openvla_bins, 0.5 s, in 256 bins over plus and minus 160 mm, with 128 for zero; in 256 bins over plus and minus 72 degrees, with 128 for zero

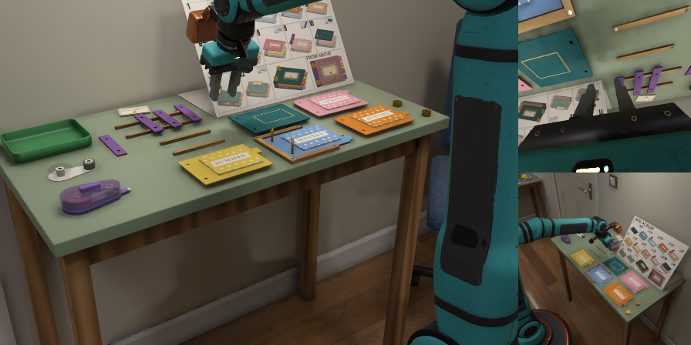R -77 -172 1313, -19 69 70, -83 27 -49, 34. Camera 1340, 0 -89 -46

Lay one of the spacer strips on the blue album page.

48 126 156 129 128 129 79
